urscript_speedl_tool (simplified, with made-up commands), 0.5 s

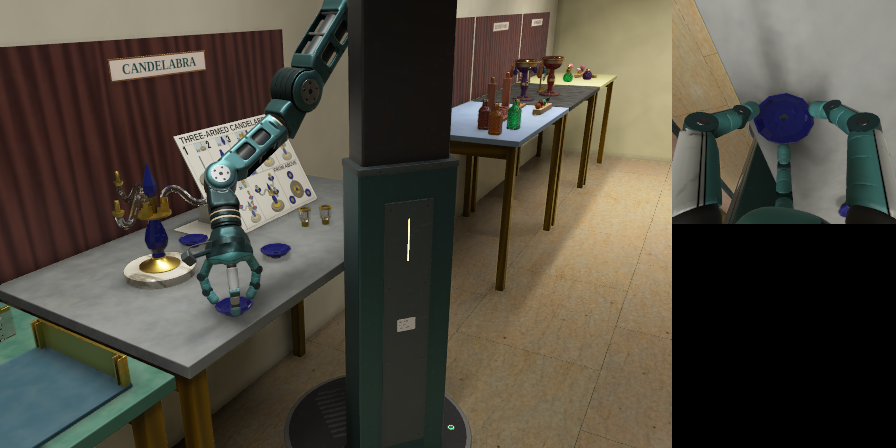R -219 553 1061, 0 100 0, -26 0 97, 67, tips 0 -41 153, 36 21 152, -36 21 152. Base. Camera 587, -1 35 94, 100 2 0

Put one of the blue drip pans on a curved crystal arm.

speedl(in_tool([0.000, 0.000, 0.000, 0.00, 0.00, 0.00]), a=5)
rq_move(180)
set_thumb([0.000, 0.019, 0.000])
set_index([-0.017, -0.010, -0.002])
set_middle([0.015, -0.009, -0.003])
set_base([0.000, 0.000, 0.000])
